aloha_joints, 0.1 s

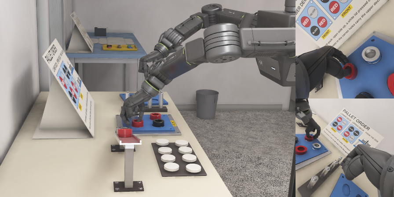R joints 109 70 -123 119 55 -29 55, 522 -222 126, 15 23 -96, 93 30 22, 0, tips 18 37 67, 14 40 105, 5 37 62, -8 34 56, -19 32 50. L joints 93 16 -117 87 52 -58 91, 592 22 29, 0 0 -100, -100 -1 0, 21, tips 13 -22 104, 20 -56 106, 5 -55 105, -8 -34 51, -18 -33 45. Torso joints 719. Camera 706 1355 476, -12 -96 -26, -99 11 3
[1.627, 0.279, -2.046, 1.522, 0.915, -1.004, 1.593, 0.26, 0.013, -0.022, 0.104, 0.020, -0.056, 0.106, 0.005, -0.055, 0.105, -0.008, -0.034, 0.051, -0.018, -0.033, 0.045, 1.906, 1.217, -2.150, 2.082, 0.966, -0.499, 0.959, 0.00, 0.018, 0.037, 0.067, 0.014, 0.040, 0.105, 0.005, 0.037, 0.062, -0.008, 0.034, 0.056, -0.019, 0.032, 0.050, 0.719]

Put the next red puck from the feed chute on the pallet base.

[1.662, 0.300, -2.030, 1.559, 0.942, -1.026, 1.577, 0.28, 0.013, -0.021, 0.104, 0.020, -0.055, 0.106, 0.005, -0.055, 0.105, -0.008, -0.034, 0.052, -0.018, -0.033, 0.048, 1.907, 1.218, -2.150, 2.083, 0.966, -0.499, 0.959, 0.00, 0.017, 0.037, 0.067, 0.014, 0.040, 0.104, 0.005, 0.037, 0.062, -0.008, 0.034, 0.056, -0.019, 0.032, 0.051, 0.719]
